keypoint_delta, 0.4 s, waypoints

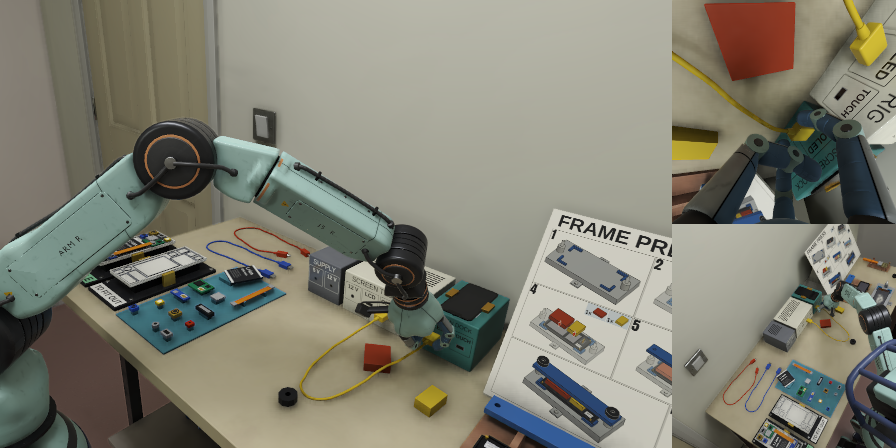R 195 517 715, 31 88 36, 57 -47 67, 37, tips 0 29 102, 22 12 147, -23 12 146. Base. Camera 565, 2 37 93, 100 -6 0

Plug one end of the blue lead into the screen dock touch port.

R465464506500503492511499494i500500500m500500500 B500500500
